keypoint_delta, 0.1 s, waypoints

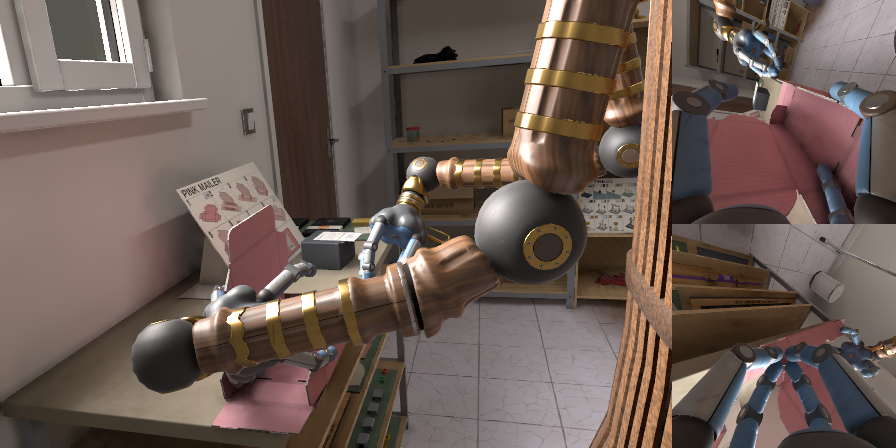R 51 390 1009, -48 66 -58, -50 -75 -43, 12, tips 0 -16 179, 16 0 179, 0 16 179, -15 0 179. L -118 359 776, 33 30 90, 78 45 -44, 170, tips 0 95 179, 94 0 179, -1 -94 179, -94 0 179. Base. Camera 454, -2 25 97, 100 8 0

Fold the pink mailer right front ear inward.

R499519489500498500504506504t500500500i500500500m500500500r500500500 L499509502500493501503505498t500497500i500500500m501500499r457508482 B500500500
